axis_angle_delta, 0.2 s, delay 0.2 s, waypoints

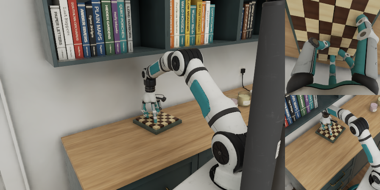R 686 -239 45, 0 0 -100, 73 68 0, 34, tips 0 -24 146, 90 -30 145, 15 20 146, -15 21 146, -91 -30 145. Base. Camera -170 560 564, 72 -62 -32, -66 -75 -4

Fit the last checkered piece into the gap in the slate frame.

position: 0.0 0.0 0.0; rotation: 0.30 -0.69 -0.65 0.8; gripper: 3.3; thumb: 0.0 -0.1 0.0; index: 0.0 0.0 0.0; ring: 0.0 0.0 0.0; little: 0.0 0.0 0.0
base: 0.0 0.0 0.0
